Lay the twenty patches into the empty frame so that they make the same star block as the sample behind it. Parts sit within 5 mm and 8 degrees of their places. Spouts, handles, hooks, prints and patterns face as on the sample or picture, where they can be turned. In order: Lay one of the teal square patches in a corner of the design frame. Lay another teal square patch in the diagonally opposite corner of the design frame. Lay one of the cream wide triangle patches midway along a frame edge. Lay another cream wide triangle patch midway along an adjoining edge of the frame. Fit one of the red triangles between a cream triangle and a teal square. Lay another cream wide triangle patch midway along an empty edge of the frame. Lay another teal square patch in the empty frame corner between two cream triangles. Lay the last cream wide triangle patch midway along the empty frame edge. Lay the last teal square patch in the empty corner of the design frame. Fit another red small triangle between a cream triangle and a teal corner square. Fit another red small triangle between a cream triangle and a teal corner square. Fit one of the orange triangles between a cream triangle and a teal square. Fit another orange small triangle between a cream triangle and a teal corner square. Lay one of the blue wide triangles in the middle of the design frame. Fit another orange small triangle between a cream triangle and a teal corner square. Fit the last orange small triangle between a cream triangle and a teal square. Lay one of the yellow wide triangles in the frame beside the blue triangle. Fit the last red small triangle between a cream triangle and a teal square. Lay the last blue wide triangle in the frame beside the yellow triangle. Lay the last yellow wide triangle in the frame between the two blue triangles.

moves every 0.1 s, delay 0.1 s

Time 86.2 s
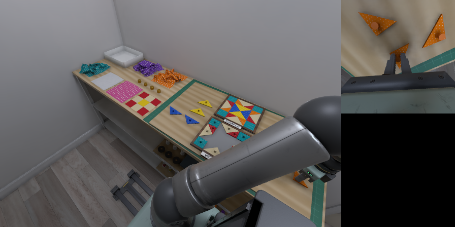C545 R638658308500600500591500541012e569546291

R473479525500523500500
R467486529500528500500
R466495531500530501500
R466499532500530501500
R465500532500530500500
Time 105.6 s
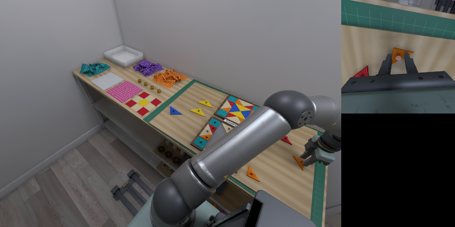C545 R655659327500600500456500410030e574563316

R500504500
hold
hold
R500500500500500500470
hold
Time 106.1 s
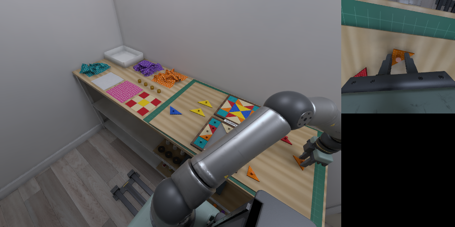C545 R656660327500600500456500410030e574563317

hold
hold
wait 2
R493492501
R483484502500499500500
R469478504
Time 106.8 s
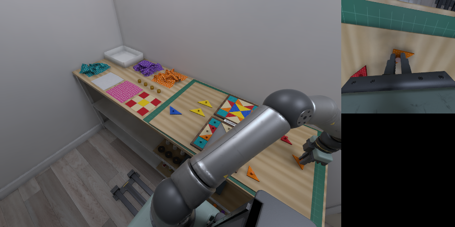C545 R653658327500600500456500410012e573562317

R457479506500498500500
R449485506500498500500
R446494506500498501500
R446500506500498501500
R445500507500498500500
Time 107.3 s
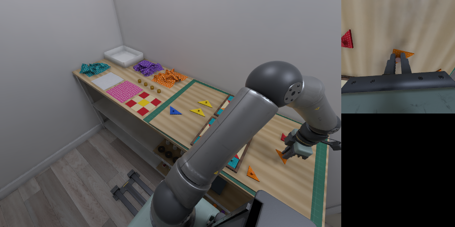C545 R625651331500600500460500408012e551541316

R445500507500498500500
R446500507500498501500
R446500506500498501500
R446500506e470482487
R445500507499498500500e471484486
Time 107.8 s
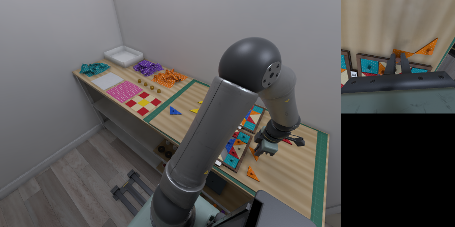C545 R598651334500600501463501407012e536532313

R446500507
R448500506500498501500
R453502505500498501500
R466507504
R478511503
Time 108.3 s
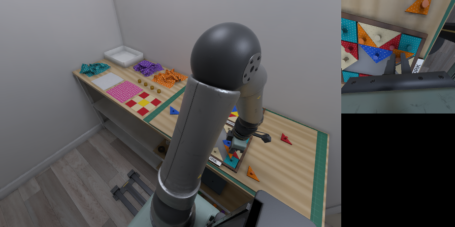C545 R569653338501600500466500406012e520524306

R490511502
R497509501
R500505500
hold
hold
